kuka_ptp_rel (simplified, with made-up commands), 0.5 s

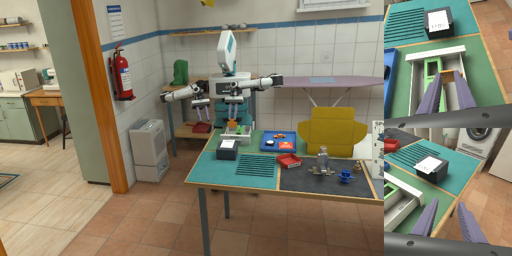R joints 75 59 -67 139 -134 73 61, 496 -144 158, 77 28 -57, 34 -94 0, 42. L joints 109 24 -95 133 -116 91 104, 431 44 139, 67 -6 -74, -9 -100 -1, 27. Torso joints 258. Base. Camera 2432 240 907, -90 -22 -38, -20 97 -9

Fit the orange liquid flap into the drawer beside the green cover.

R: PTP_REL {A1 -0.03, A2 0.10, A3 0.03, A4 -0.01, A5 0.05, A6 -0.10, A7 -0.04}
L: PTP_REL {A1 -2.55, A2 -3.30, A3 -3.47, A4 -0.09, A5 -5.60, A6 1.02, A7 4.35}
L: GRIP(0.6)
